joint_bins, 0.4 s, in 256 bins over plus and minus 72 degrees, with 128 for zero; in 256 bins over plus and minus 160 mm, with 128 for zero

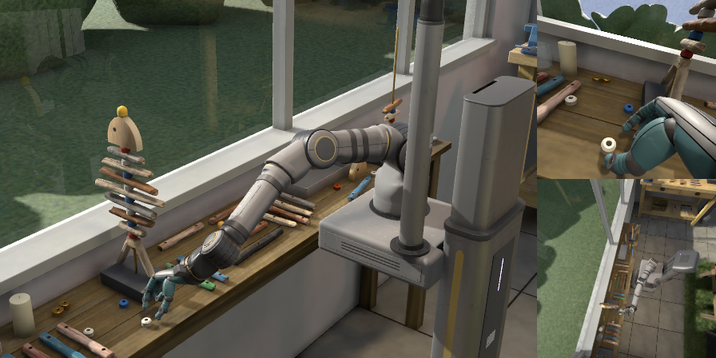R joints -66 73 23 54 -85 50 146, 301 612 35, 9 52 -85, 99 -17 0, 24, tips 13 14 104, 13 65 106, 5 37 62. Torso joints 517. Base. Camera -734 1470 957, 58 -70 -42, -77 -64 0

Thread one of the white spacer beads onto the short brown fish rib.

127 130 128 125 128 128 127 71 128 130 128 128 125 128 128 128 128 128 128 128 128
